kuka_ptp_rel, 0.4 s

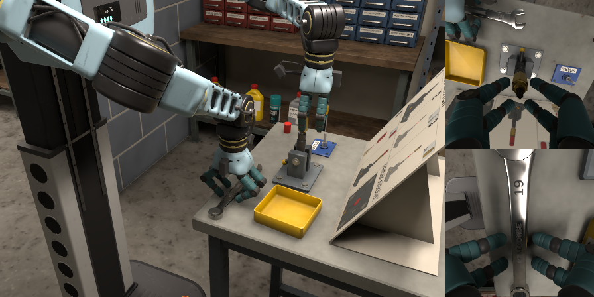R joints 76 8 -119 89 74 -60 91, 366 12 -6, 0 0 -100, 100 -3 0, 29, tips 19 -22 109, 19 23 109, -19 23 109, -19 -23 109. L joints 67 37 -76 93 -108 91 151, 495 152 146, 0 0 -100, -13 99 0, 27, tips 19 22 131, 19 -21 131, -19 -15 129, -19 15 129. Torso joints 808. Base. Camera 682 -688 575, -38 77 -51, 90 43 -1

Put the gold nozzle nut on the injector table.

R: GRIP(29.5)
L: PTP_REL {A1 2.28, A2 -1.17, A3 -3.30, A4 0.72, A5 1.10, A6 -1.15, A7 -40.64}
L: SET_thumb({thumb_x 0.1, thumb_y -1.7, thumb_z 0.4})
L: SET_middle({middle_x 0.0, middle_y -2.3, middle_z 0.7})
L: SET_ring({ring_x 0.0, ring_y 1.6, ring_z 0.4})
